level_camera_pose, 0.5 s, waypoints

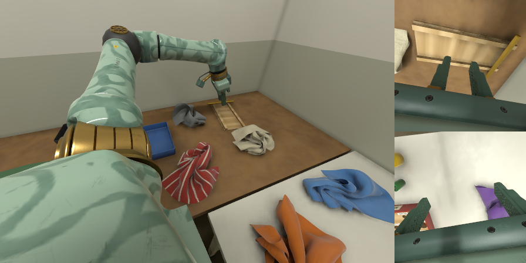R 309 232 -328, 0 100 0, -47 -1 88, 110. L 117 306 559, 26 95 15, -21 -10 97, 33. Base. Head 62 42. Camera 414, 0 67 74, 100 0 0
R577558168500600500453499588110 L529577390526595515479490597033 B500500500 E500500

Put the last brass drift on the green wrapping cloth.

L534584418524594525476481595033
